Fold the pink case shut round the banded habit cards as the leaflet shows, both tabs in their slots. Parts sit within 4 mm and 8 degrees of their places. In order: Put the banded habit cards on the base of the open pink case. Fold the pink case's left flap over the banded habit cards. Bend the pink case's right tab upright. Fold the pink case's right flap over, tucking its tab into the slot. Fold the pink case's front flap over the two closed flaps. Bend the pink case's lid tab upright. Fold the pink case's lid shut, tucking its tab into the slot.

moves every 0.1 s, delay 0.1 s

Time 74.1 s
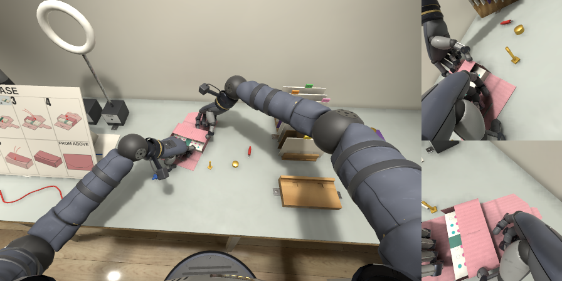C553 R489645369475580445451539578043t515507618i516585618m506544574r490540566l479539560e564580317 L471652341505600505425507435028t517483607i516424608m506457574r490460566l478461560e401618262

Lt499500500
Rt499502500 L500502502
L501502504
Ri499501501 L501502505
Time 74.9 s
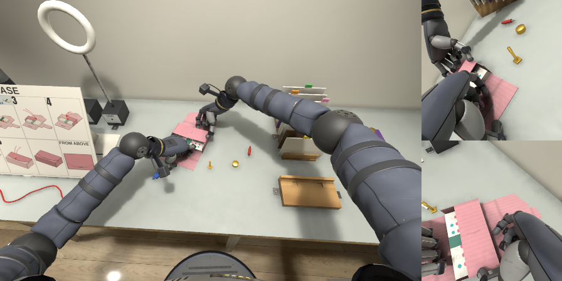C553 R489645370475580445451538578042t515507618i515586619m506544574r490540566l479539560e564580318 L471652342505600504425506435029t518484607i516424608m506457574r490460566l478461560e402618264

L502496503t497498499
Rt500503499 L501493504
Ri499501500 L501490504
L502487505
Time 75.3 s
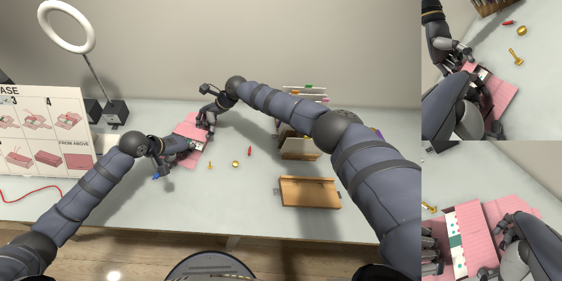C553 R489645370475580445451538578042t515508618i515586618m506544574r490540566l479539560e564580318 L471650343505600504425506435029t516484607i516424608m506457574r490460566l478461560e402617265

L503485506t498497499
L503485508t498497498
L504485510
Ri499500501 L505485512
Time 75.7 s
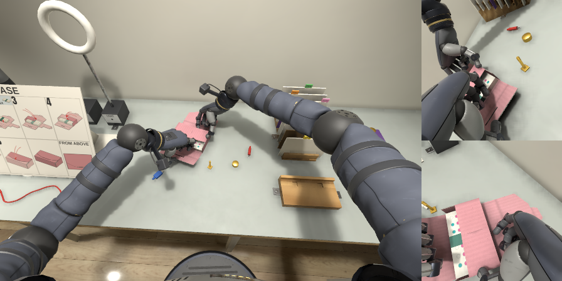C553 R489645370475580445451538578042t515508617i515586618m506544574r490540566l479539560e564580318 L472643345505600504425506435028t516483606i516424608m506457574r490460566l478461560e403616269

L506486512t499497499
L505488512
L504490512t500500499
L502494508
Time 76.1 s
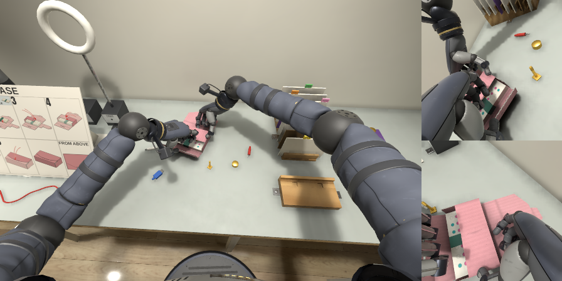C553 R489645369475580446451538578042t515508618i515586619m506544574r490540566l479539560e564580318 L474638349505600504425507435026t515480606i516424608m506457574r490460566l478461560e405614274

Lt500501500
hold
Ri500500501 Lt500502500
Ri500499500
